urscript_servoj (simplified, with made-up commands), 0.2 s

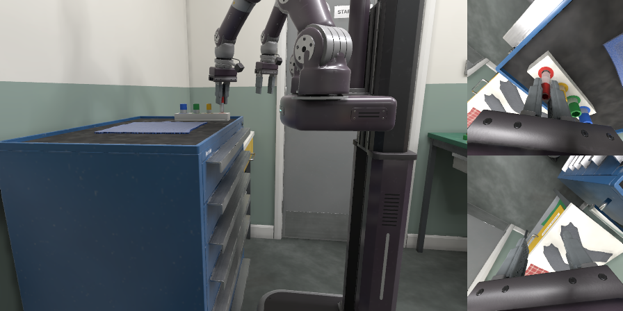R joints 58 -6 18 124 3 36 -15, 223 -432 1070, 10 -9 -99, 71 70 1, 60. L joints -51 29 19 77 0 45 0, 374 -198 1036, 10 -13 -99, 77 63 0, 15. Torso joints 737. Base. Camera 154 925 1071, 15 -97 -21, -99 -15 -1
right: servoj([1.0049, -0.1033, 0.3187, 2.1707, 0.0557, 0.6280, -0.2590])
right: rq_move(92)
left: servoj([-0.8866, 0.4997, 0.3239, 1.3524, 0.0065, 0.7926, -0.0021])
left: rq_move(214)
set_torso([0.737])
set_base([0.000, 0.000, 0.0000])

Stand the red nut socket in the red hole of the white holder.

left: servoj([-0.8869, 0.5070, 0.3304, 1.3529, 0.0066, 0.7777, -0.0016])
left: rq_move(254)
set_base([0.000, 0.000, -0.0001])
